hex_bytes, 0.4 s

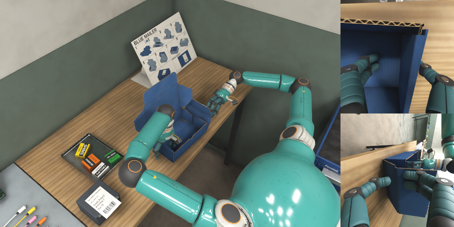R 179 980 946, -61 44 -66, -28 -90 -33, 24, tips 0 -21 130, 12 20 130, -12 20 130. L -27 1032 775, -3 100 -2, -67 -4 -74, 79, tips 0 49 145, 12 -48 147, -12 -47 147. Base. Camera 1053, 0 72 70, 100 0 0

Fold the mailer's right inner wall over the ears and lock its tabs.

7F894D95B8167FD7F9CE88008008008008008008008008008008008008008008005EB800800800800800800800800800800800800
